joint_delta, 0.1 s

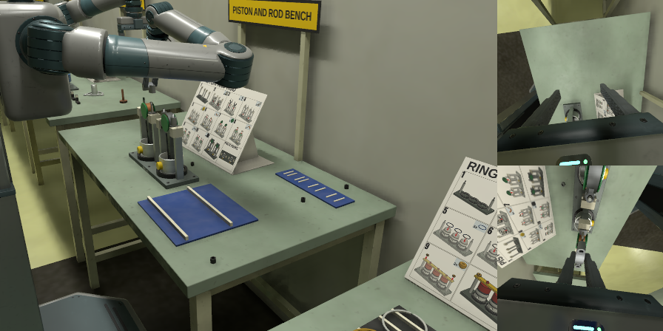R joints 81 25 -69 132 87 -80 15, 418 51 300, 1 49 -87, -100 0 -1, 22. L joints 94 65 -75 117 100 -106 144, 501 380 328, 0 0 -100, 100 3 0, 100. Torso joints 801. Base. Camera -128 -1360 604, 52 77 -38, 83 -56 1

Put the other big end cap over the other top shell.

R483478481497465508512478 L500499500500500500501500 B500500500
